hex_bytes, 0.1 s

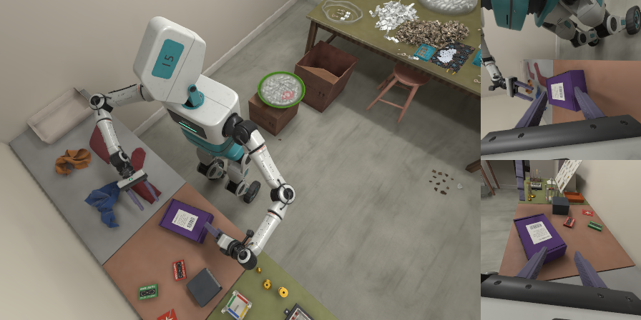R -532 1120 310, 42 63 -66, -84 0 -54, 70. L -207 1116 185, -63 56 54, 53 82 -22, 70. Base. Camera 1280, -6 90 43, 100 7 0

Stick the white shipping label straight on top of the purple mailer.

done
